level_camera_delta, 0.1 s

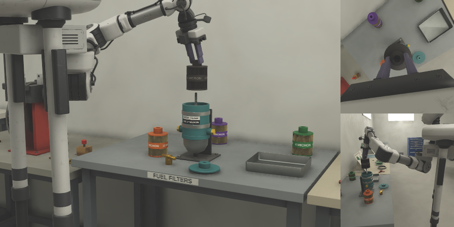R 99 84 1813, 24 95 20, 64 0 -77, 35. Base. Camera 466, 0 16 99, 100 0 0

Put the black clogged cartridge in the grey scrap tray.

R523485488501502500495
